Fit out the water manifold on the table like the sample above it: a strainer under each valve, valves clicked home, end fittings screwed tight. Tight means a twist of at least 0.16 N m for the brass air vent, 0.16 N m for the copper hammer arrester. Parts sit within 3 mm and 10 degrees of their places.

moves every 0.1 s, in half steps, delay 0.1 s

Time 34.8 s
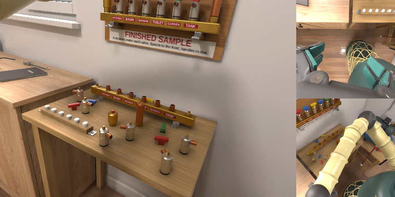C524 R362521370500600500571500430112e480465341

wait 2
R500502500e502496501
Re502490504
Re500486506
Re502482507
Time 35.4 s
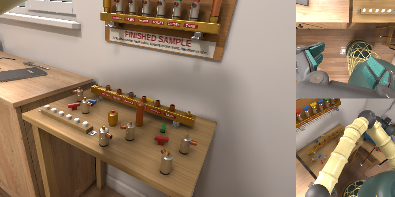C524 R362521370500600500571500430112e480463342

Re502480507
Re502476507
Re501476508
Re501476508
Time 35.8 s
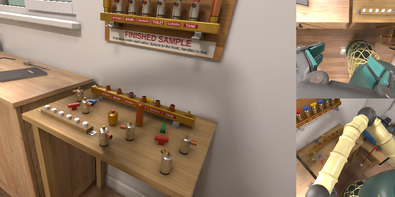C524 R362521370500600500571500430112e480458344

Re500480506
Re500482506
R500498500e500484506
Re500486503
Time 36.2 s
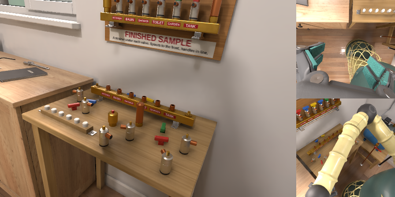C524 R362521370500600500571500430112e480453345

R498498499
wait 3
R498498499
hold
R515510507
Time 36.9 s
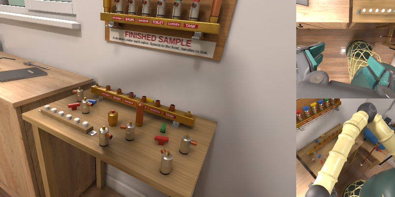C524 R362520370500600500571500430112e480452345

R537526518
R559544529
R574556540500498500500
R583564545503492497500
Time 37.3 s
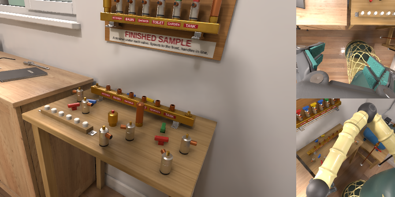C524 R372528375500600500572500430112e489459344

R587566546507484495460
R586566544509476492460
R584566546511470491460
R584568546511472491460
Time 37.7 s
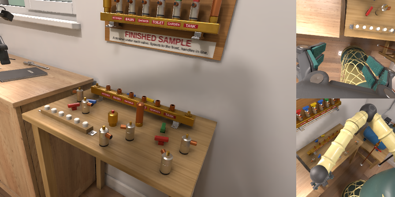C524 R391543385503600505581500441089e501467340

R584568546510478495460
R580566542505488497460
R571562537503496497468
R548550527501500498500
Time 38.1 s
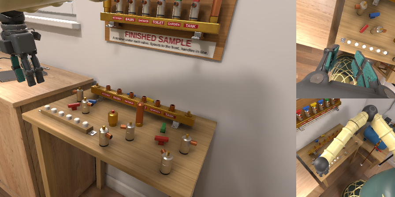C524 R409558395505599510588500453029e511475336

R525536516
R511526509
R503516503
R500508500
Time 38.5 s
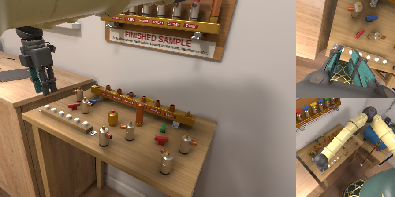C524 R414566399506599510588500453029e513479336

R498504499
hold
hold
R500500500
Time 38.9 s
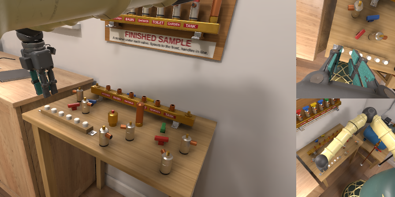C524 R414567398506599511588500452029e513479336

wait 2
R496508502
R492518503
R486534504
R485546505
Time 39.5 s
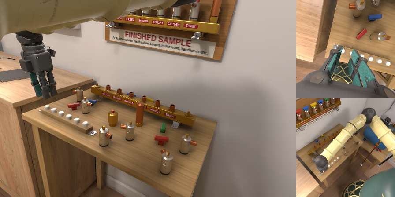C524 R412571399506599510588500452029e511481338

R489552504
R497548500e497532510
R498534499e500526506
R500520500500500500481
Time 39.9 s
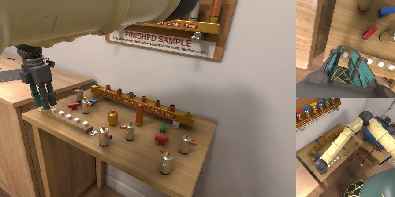C524 R411581400506599510588500452029e510487341

R500510500
R498502499
hold
R500498500
R500486500500500500495
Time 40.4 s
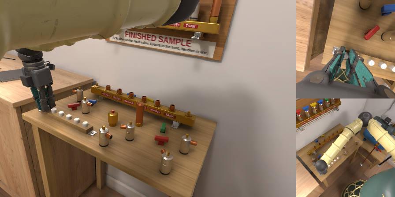C524 R411582400506599510588500452014e510488341

R502470501
R512456510
R529450522
R556448542
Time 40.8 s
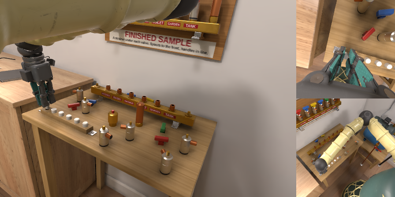C524 R413575401506599510588500452014e511483339

R577450561502500501500
R586454571e535496472
R591456575
R593460576
